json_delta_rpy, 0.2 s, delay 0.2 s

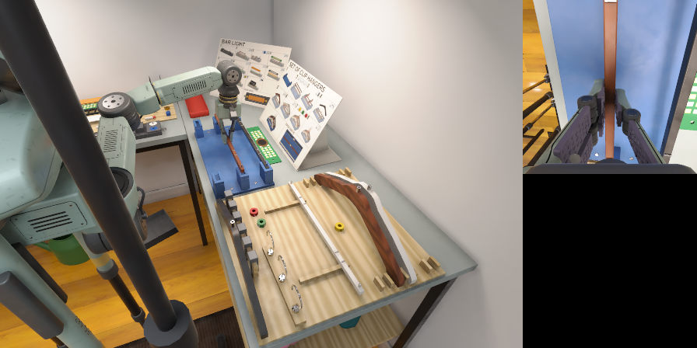R 591 412 90, -12 0 -99, 99 -4 -12, 10. Base. Camera 376 -520 681, 27 73 -63, 93 -37 -3

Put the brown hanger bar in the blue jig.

{"arm": {"position": {"x": 0.0, "y": -2.3, "z": -2.2}, "grip": 0.00}}
